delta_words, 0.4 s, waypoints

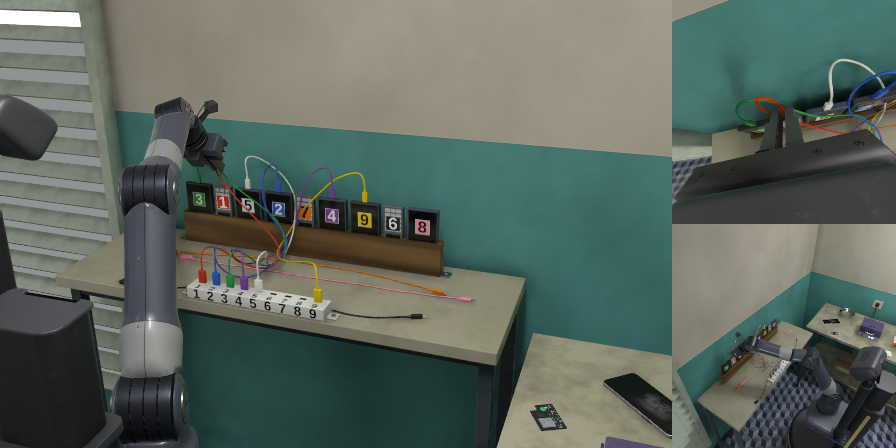R -296 579 1782, 26 71 66, 94 -2 -34, 8. Base. Camera 1639, -1 38 92, 100 2 0

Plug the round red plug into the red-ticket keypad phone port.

R right 2 down 10 away 4 tipaway 1 cw 1 tipleft 1 close 8
